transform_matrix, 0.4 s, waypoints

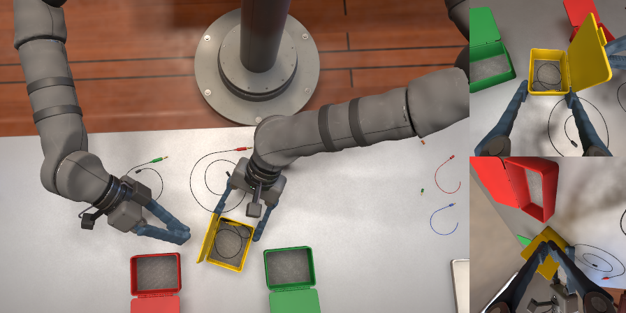R 724 5 80, 22 76 -62, -63 -37 -68, 0. L 669 106 22, 63 -11 -77, -16 -99 0, 81. Camera 670 102 929, -15 -5 -99, -28 96 0
right matrix: 0.745 -0.630 0.218 0.724 -0.538 -0.375 0.756 0.005 -0.395 -0.680 -0.618 0.080; gripper: 0.000
left matrix: 0.758 -0.164 0.632 0.669 -0.125 -0.987 -0.106 0.106 0.640 0.001 -0.768 0.022; gripper: 0.081

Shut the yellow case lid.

right matrix: 0.747 -0.629 0.217 0.724 -0.536 -0.376 0.756 0.062 -0.394 -0.680 -0.618 0.103
left matrix: 0.756 -0.164 0.634 0.669 -0.125 -0.986 -0.107 0.107 0.642 0.001 -0.766 0.022; gripper: 0.071
